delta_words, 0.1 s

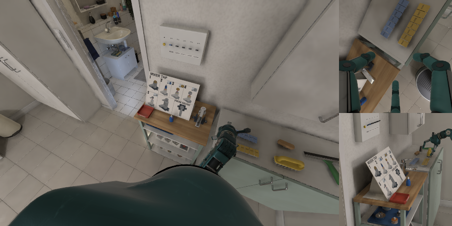R 328 644 311, 34 88 33, -33 44 -83, 95, tips 0 -60 153, 47 27 153, -46 27 153. Base. Camera 1712, 0 80 60, 100 0 0

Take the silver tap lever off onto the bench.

R left 30 up 31 away 17 tipaway 7 close 9t500508500i496498500m504498500
